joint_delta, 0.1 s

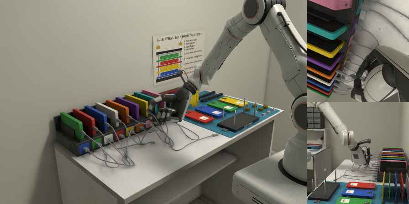R joints 9 37 100 42 72 28, 671 158 120, 16 99 -5, 2 -5 -100, 0, tips 24 52 154, 26 80 157, 9 64 89, -14 61 79, -31 59 72. Torso joints 518. Base. Camera -288 748 572, 79 -51 -34, -55 -84 -2

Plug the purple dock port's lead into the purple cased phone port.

R494549430467529532500t501506497i501493497m500499501r500500499l501500501 B500500500
